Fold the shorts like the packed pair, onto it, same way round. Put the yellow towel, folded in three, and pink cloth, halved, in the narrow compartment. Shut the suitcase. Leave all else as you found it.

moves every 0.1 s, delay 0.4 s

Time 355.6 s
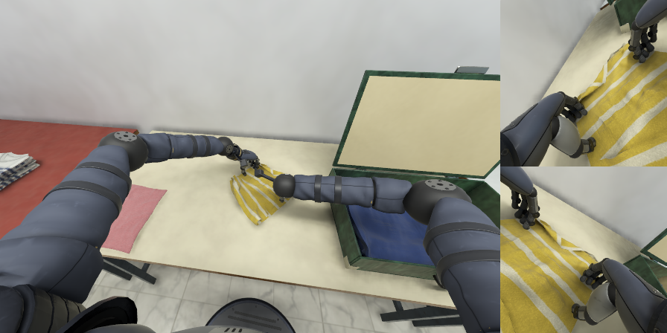C545 R537644355500600505554496584046t514517624i521576625m504578625r487575622l473577610e593572299 L499644389504600501421504438046t515484624i521424625m504421625r488424622l472423609e427562326 E510545

Rt500496502i500500501m500498501r500496500 Lt500505502i500500501m500502501l500504500
R500502500501500499500t499493503i500502501m500500501r500499500l500499500 L499503500500500499500t500507502i500498501r500501500l500501500
R500502500501500499500t499490503i500503501m500500501r500502500l500502500 L500504500500500499500t499509503i500497501r500498500l500498500
R500503499501500499500t499488503i500503501r500503500l500503500 L499504499501500499500t499511503i500497501r500497500l500497500
R499503499501500499500t499491503i500500501m500498501r500501500l500501500 L499505499501500499500t499509503m500499501r499500500l501500500
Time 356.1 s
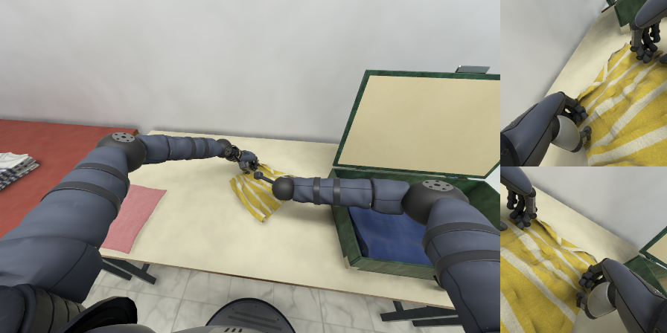C545 R537645355502600508554492584016t516537621i521565624m504569624r487568622l473570610e592573299 L499645389507600503422507438016t516463621i521435624m504430624r488432622l472430609e425563325 E510545

R499504499t500496502i500498500m501500500r500496500l500496500 L498505499500500499500t500503501i500503499m500501500r500505500l500505500
R499505499500500499500t500503500i500495499m500498499r500495500l500495500 L498506499500500499500t500497500i500506499m500502500
R500505499501500499500t501510498i500492498m500496499r500495500l500495500 Lt501491498i500509498m500504499
R500505500501500499500t501512497i500491498m500495499 L499506499500500499500
R501504501501500499500t501511497i500493498m500496499r500498500l500498500 L500505500501500499500t501490497i500507498m500505499r500502500l500502500
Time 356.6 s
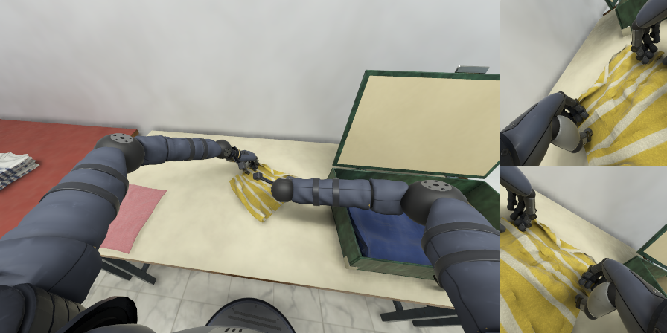C545 R537644355504599510554489584021t516533622i521569626m504569625r487569622l473571610e592573299 L500644389509599505422510438021t516467622i521431626m504431625r488432622l472430609e424563325 E510545

R501503500501500499500t501508497i500495498m500496499r500497500l500497500 L500504500501500499500t500493498i500505499r500503500l500503500
R501503499501500499500i500494498m500496499 L499504499t500494498i499505499m500504499
R500503499501500499500r500498500l500498500 L498504498500500499500t500494498i499505499m500503500r500502500l500502500
L498504499500500499500i500506499m500503500r500502500l500502500
R500503499500500499500r500499500l500499500 L499504499500500499500t501494498m500503500
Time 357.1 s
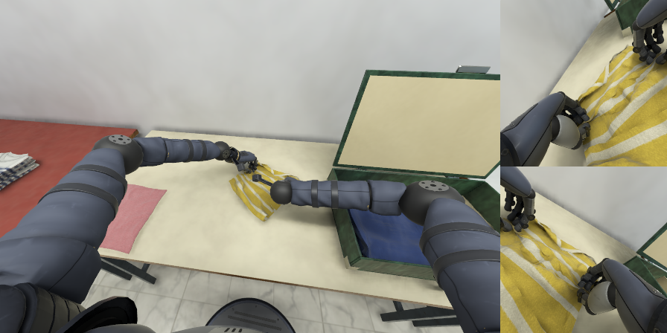C545 R537645355505599513553487584003t517544620i521560624m504564624r487562622l473565610e591573299 L500645389511599507422513439003t517457620i521441623m504436624r488438622l472436609e423564324 E510545

R500503499501500499500t500505499 L499504499501500499500t500493498i500507498r500502500l501502500
R500503499501500499500r500499500 Lt500492497m500503499r500502500l501502500
Rt500506498l500499500 Li499508497m500503499r500502500l500502500
Ri499492499m500497500r500499500 Lt500492497
Ri499492498 Ll500501500
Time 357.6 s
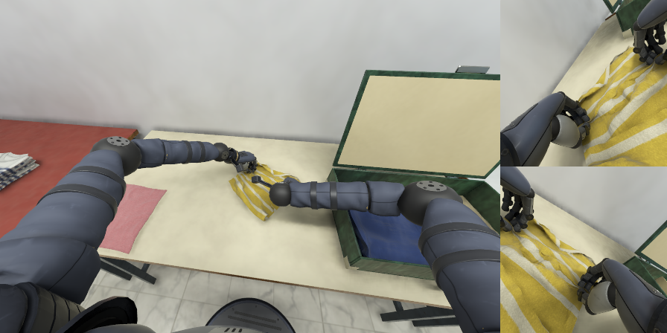C545 R537645355507599514553484583001t517545620i521560624m504562624r487560622l473562610e591574299 L499645389513599508423516439001t517456620i521441624m504439624r488441622l472439609e422564324 E510545

Rt500506498m500496499r500499500l500499500 Lr500501500
Rt500507497i499492497m500496499r500498500l500498500
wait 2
Li500509497
Ll500501500
Lm501502500
hold
Lt500492497
Lr500501500
Li499510497
hold
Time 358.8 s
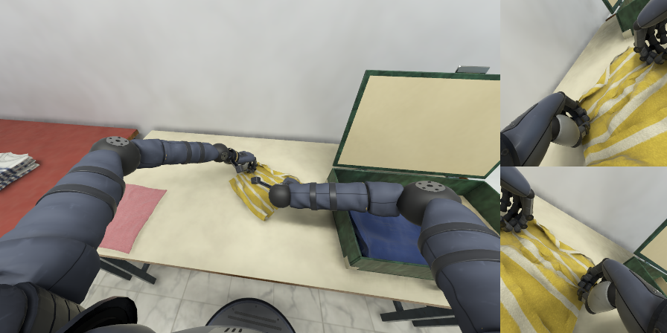C545 R537645355507598516553482583000t517545620i520560625m504561624r487557622l473559610e591574299 L499645389514599509423517439000t517455621i521441624m504442624r488444622l472443609e422564323 E510545

R501503500 Lt500491497m500502499
R501500500 L499501500l500501500
R501497500 L499498500
R500493500i500491498e500492502 L500493500m500503499r500501500
R500489500t500508497i500491497 L500489499i500511497
R500486499m500497499 L500487499t501491496
R500486499i500491497m500496499r500499500l500499500 L500487499t501490496l500501500
R500487500 L500487500i499511496m500503500r500501500
R500488501t500509497 L500487501
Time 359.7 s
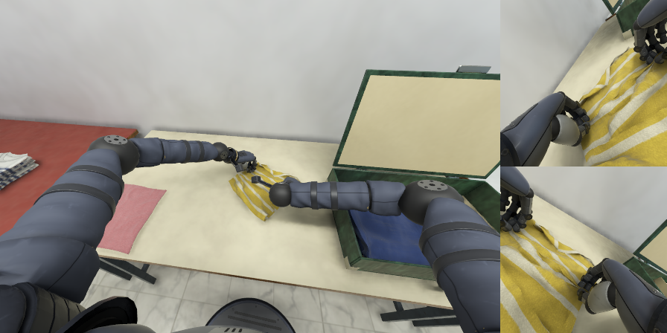C545 R537644354507599515553483583000t517545620i521560625m504560624r487557622l473559610e591572299 L499644388514599509423516439000t516455621i520441625m505442624r488445622l472443609e421563323 E510545

R500488500i499490497 L501488500t501489495l500501500
R500489500 L501489500i500512496m500503499r500501500e499492500
R500491500t500510496m501496498r500499500l500499500 L500490500e499492500
R500493500 L500493500e499495500
R500496500i500489496 L500496500e500496500
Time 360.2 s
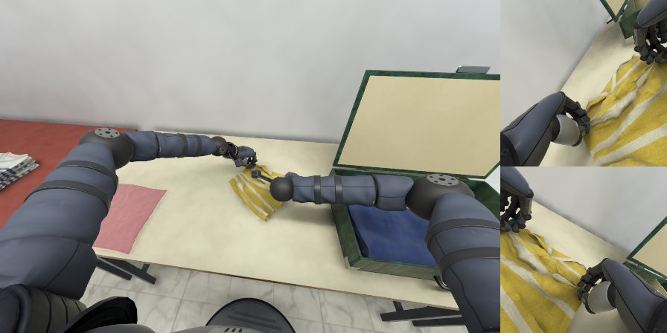C545 R537637354507599515553483583000t517545621i521559625m504560625r487556622l473558610e592569299 L499637388514599509423516439000t516455622i521442625m504444624r488446622l472444609e420558323 E510545

Lt501488496l500501500
hold
L500501499r500501500
Lt502488495i498512496m500504499
Ll500501500
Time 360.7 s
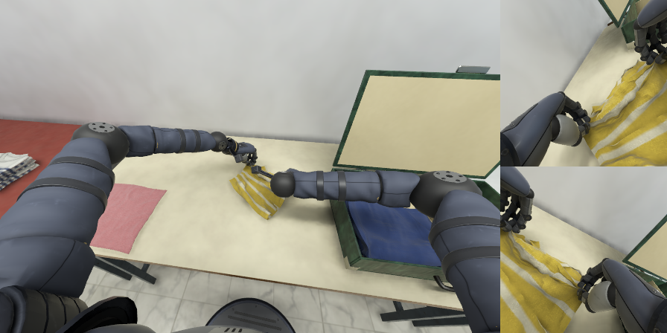C545 R537632354507599515553483583000t517545621i521560625m504560625r487555622l473557610e593567300 L499633389514599509423516439000t516455621i522443625m504444624r488447622l472445609e419555323 E510545

R500499500 Lm500504498r500501500
R499494499 L499495499500501499500t502487494i499513495m500504498
R498489498 L498489499
R497486497501501500500 L498486499500502500500
R497485497 L498484499500502500500
R496483497500501500500 L498483498
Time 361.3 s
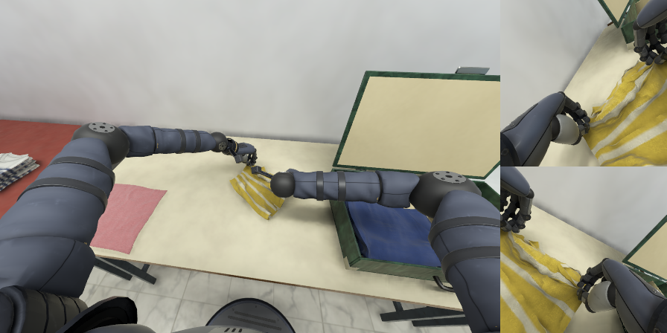C545 R537632354507599515553483583000t517545621i522560625m505560625r487555622l473557610e593567300 L499633388514599509422516439000t515455622i520442626m504444625r488449622l472447609e419555323 E510545

R496481497e498488503 L498481498500501499500
R496480497500501500500 L497480498500502499500
R496479496 L497479498
R495478496500501500500 L497477498500502500500e494489497
R495478496501501500500 L497477497500502500500e494489497
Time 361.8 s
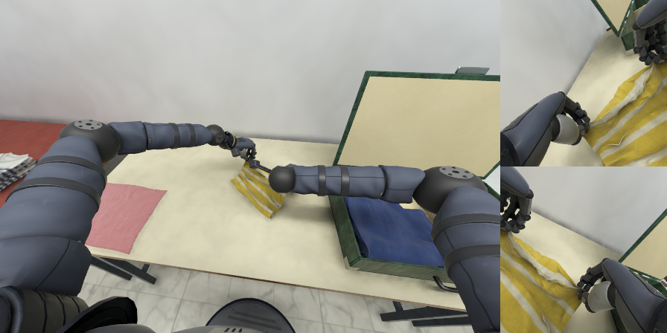C545 R535624353508598516554483582000t517545621i522560625m505560625r487555622l473557610e593564300 L498624388515599508421517441000t515455622i520443626m504444625r488449622l472447609e416553322 E510545

R496477496501501500500 L498478497500502499500e494491497
R496477497 L498478498499502499500
R496478497500501500500 L498478499
R496479496 L498478499500501500500
R496478496500501500500e496486502 L499479498500502500500e497495498
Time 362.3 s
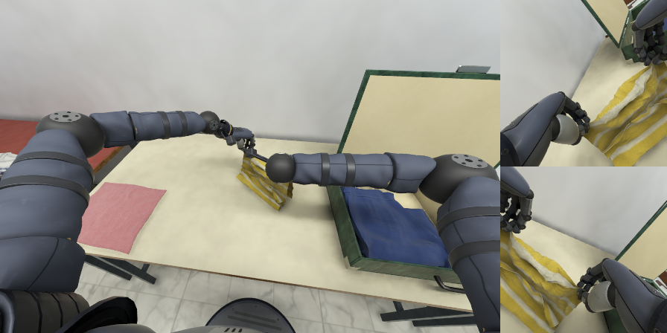C545 R533612351508598517556482581000t517545621i522560625m505560625r487555622l473557610e592557301 L497612386516598508419518444000t514455622i520443626m504444625r488449622l472447609e412548320 E510545

R497479497e496479501 L499479499500502499500e498491498
R497479497501502500500e495474501 L499479499500502499500e498493498
R497480497501503500500e493472500 L500479499500502500500e498494498
R496480496500502499500e492472499 L500480499500502500500e498494498
R497478497500502499500e493472498 L501479499501502499500e499494498
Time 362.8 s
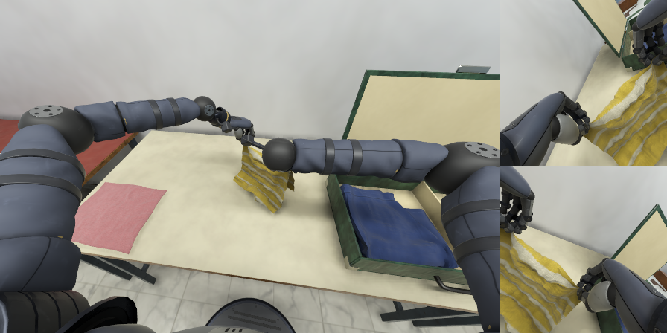C545 R531599349508598517557481580000t517545621i522560625m505560625r487555622l473557610e591551302 L496600386517598507417518446000t514455622i520443626m504444625r488449622l472447609e409544318 E510545

R497478497500502499500e493471497 L501478499500502499500e499494498
R497478496501502500500e492471495 L501477499500503499500e500494499
R497477496501503500500e492471494 L501477499
R497477496500503499500e491472493 L501478499500502499500
R497477496500502499500e491472492 L502477499501503499500
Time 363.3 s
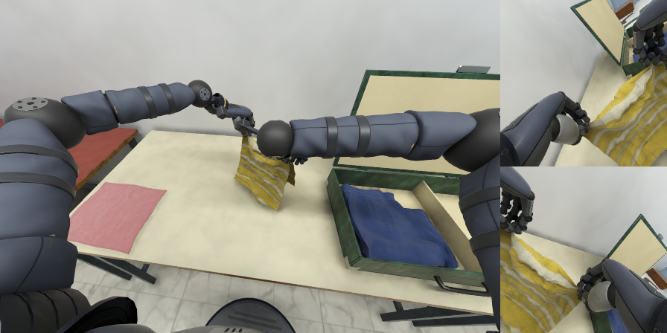C545 R529588348510598518560480577000t517545621i522560625m505560625r487555622l473557610e587536302 L496589385519598507416520450000t514455622i520443626m504444625r488449622l472447609e408540317 E510545

R497478496501502499500e493476492 L501478499
R498478497501502500500e493479492 L501477499500502500500
R498478497500502500500e493478491 L502478499500503499500
R497478497500502499500e493481492 L502479499
R497478497501502499500e494486493 L501479499500502499500
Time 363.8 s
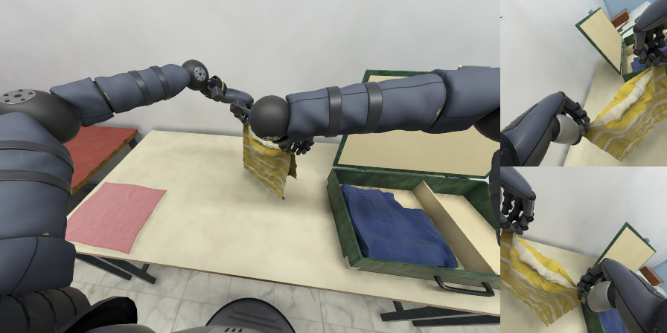C545 R527576346512598518563478574000t517545621i522560625m505560625r487555622l473557610e583521298 L497576385521598507414521454000t514455622i520443626m504444625r488449622l472447609e409537317 E510545

R497479497501502500500e494484491 L501479499500502499500
R498480496500503500500e492480489 L501480500501502500500
R498481496500503499500e492483491 L502481499501503500500
R498482497501502499500e494488493 L501482499500503499500
R498483498501502500500e493486491 L501483500500502499500
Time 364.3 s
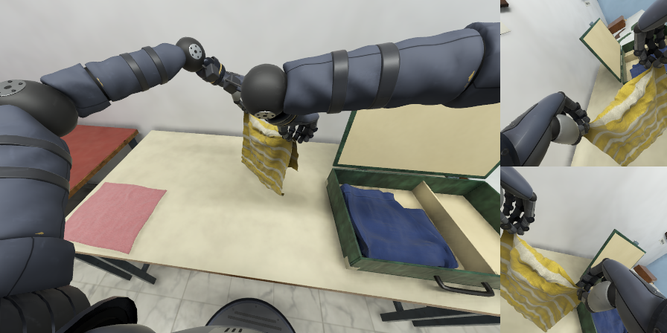C545 R526564344513597519566477571000t517545621i522559625m505560625r487555622l473557610e579510294 L497564384522597506412523457000t514455622i520443626m504444625r488449622l472447609e410533317 E510545

R498484498501502500500e491483488 L501484500500502499500
R498486497500502499500e492487491 L501486499500502499500
R498487497500502499500e494493495 L501487499501502499500
R499488499501502500500e496495497 L501489499501502500500
R499491499501502500500 L501491500500502500500
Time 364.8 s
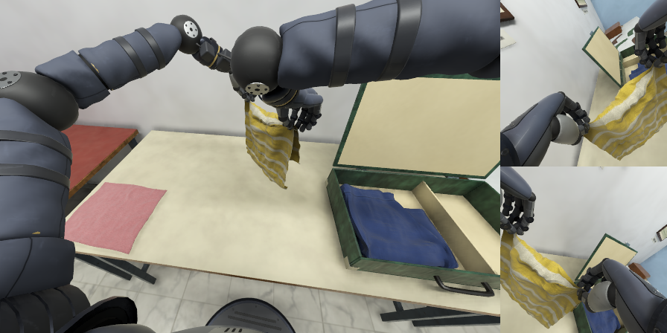C545 R525555343515597519569476568000t517545621i522559625m505560625r487555622l473557610e575501288 L498555384523597506411524461000t514455622i520443626m504444625r488449622l472447609e412530317 E510545

R500495499 L501494500
hold
hold
hold
hold
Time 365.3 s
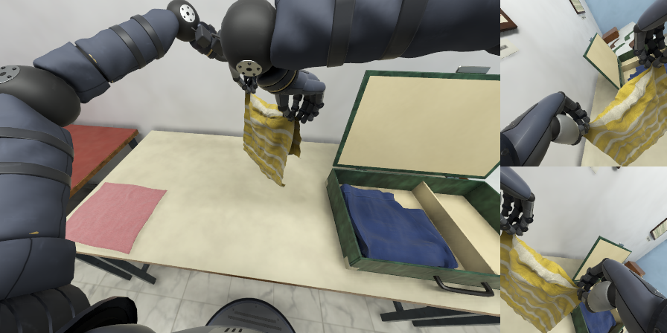C545 R524548341516597520572475565000t517545621i522559625m505560625r487555622l473557610e572497285 L498548384525597505410525465000t514455622i520443626m504444625r488449622l472447609e414528317 E510545

L500500500
hold
hold
hold
hold
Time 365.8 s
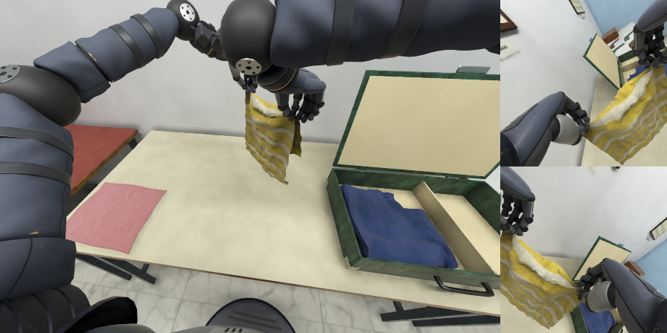C545 R524548341516597520572475565000t517545621i522559625m505560625r487555622l473557610e572497285 L499548384525597505410525465000t514455622i520443626m504444625r488449622l472447609e415528317 E510545

hold
hold
hold
hold
hold
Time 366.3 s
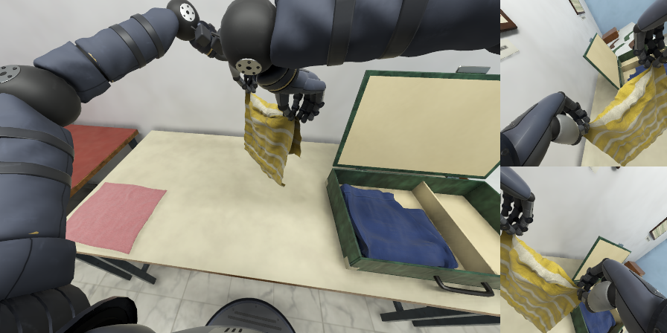C545 R524548342516597520572475565000t517545621i522559625m505560625r487555622l473557610e572497285 L499548384525597505410525465000t514455622i520443626m504444625r488449622l472447609e415528317 E510545

hold
hold
hold
hold
hold
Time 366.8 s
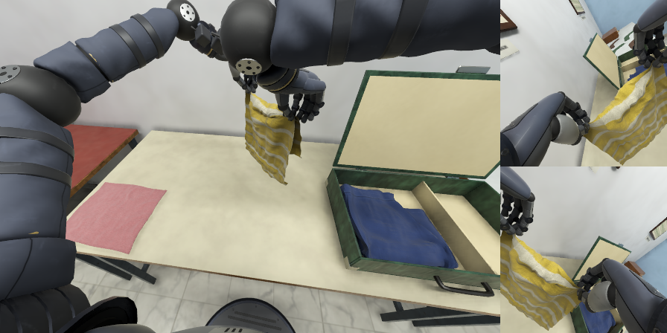C545 R524548342516597520572475565000t517545621i522559625m505560625r487555622l473557610e572497285 L499548384525597505410525465000t514455622i520443626m504444625r488449622l472447609e415528317 E510545

hold
hold
hold
hold
hold
